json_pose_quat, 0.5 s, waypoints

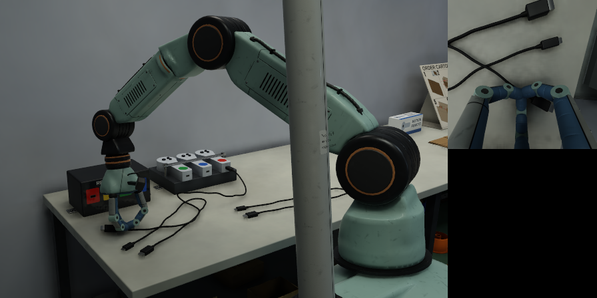R 472 252 4, -23 3 -97, 38 92 -6, 0, tips 0 -5 133, 7 2 133, -6 2 133. Base. Camera -528 681 525, 78 -56 -29, -58 -82 1
{"arm": {"position": [0.472, 0.252, 0.004], "rotation": [0.117, -0.197, -0.973, 0.007], "gripper": 0.000, "thumb": [0.000, -0.005, 0.133], "index": [0.007, 0.002, 0.133], "middle": [-0.006, 0.002, 0.133]}, "base": [0.000, 0.000, 0.000]}

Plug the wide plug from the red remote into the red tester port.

{"arm": {"position": [0.478, 0.268, 0.004], "rotation": [0.073, -0.371, -0.926, 0.000], "gripper": 0.032, "thumb": [0.000, 0.018, 0.109], "index": [-0.024, -0.014, 0.094], "middle": [0.024, -0.014, 0.095]}}
